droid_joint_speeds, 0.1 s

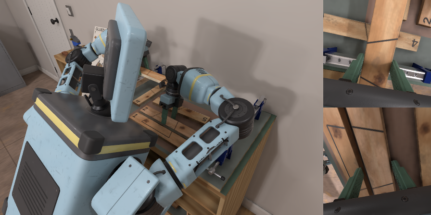R joints 144 19 -92 98 124 -95 -12, 428 -35 43, -29 0 -96, 96 3 -29, 57. L joints 148 47 -85 85 -65 101 -44, 555 254 141, 0 -26 -97, -100 -2 0, 50. Torso joints 244. Base. Camera -39 -480 612, 55 57 -61, 68 -73 -6

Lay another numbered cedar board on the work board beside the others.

[0.00, 0.01, 0.02, 0.10, 0.01, 0.04, 0.09, 0.48, 0.00, 0.00, 0.00, -0.01, 0.00, 0.00, 0.00, 0.63, 0.000, 0.000, 0.000, 0.00]
